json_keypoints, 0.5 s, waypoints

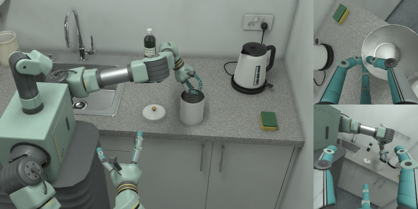R 337 -80 1237, -19 98 -7, 97 18 -13, 142, tips 0 -82 147, 71 41 147, -71 41 147. L 567 490 1030, 58 -17 -80, -37 -93 -7, 0, tips 0 10 144, 5 -5 143, -6 -4 143. Camera 530 -903 2174, -8 75 -66, 100 9 -2
{"right": {"points": [360.0, -197.8, 1245.7, 257.7, -95.3, 1247.5, 415.7, -65.4, 1227.0], "thumb": [0.0, -81.8, 146.7], "index": [70.7, 40.8, 146.7], "middle": [-70.7, 40.8, 146.7]}, "left": {"points": [497.2, 510.9, 1125.6, 563.3, 480.7, 1029.5, 570.7, 499.5, 1030.8], "thumb": [0.0, 9.8, 143.8], "index": [5.4, -4.7, 142.6], "middle": [-6.0, -4.0, 142.6]}}

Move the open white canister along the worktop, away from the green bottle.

{"right": {"points": [360.2, -198.8, 1245.6, 257.9, -96.4, 1247.4, 415.9, -66.4, 1226.9]}, "left": {"points": [488.6, 468.1, 1125.3, 554.8, 438.8, 1029.1, 562.1, 457.3, 1030.6], "thumb": [0.0, -1.1, 137.8], "index": [-5.6, 3.3, 135.6], "middle": [6.0, 2.9, 135.7]}}
